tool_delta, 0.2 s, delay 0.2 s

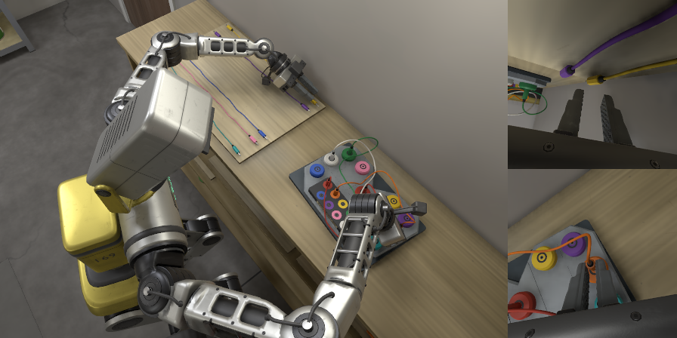R 338 847 339, 57 81 13, 23 0 -97, 10. L 174 883 808, 75 52 -41, 48 0 87, 24. Base. Camera 928, -1 86 51, 100 1 0

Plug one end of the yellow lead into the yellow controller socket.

R495500507500500500490 L517501510499500499500 B500500500
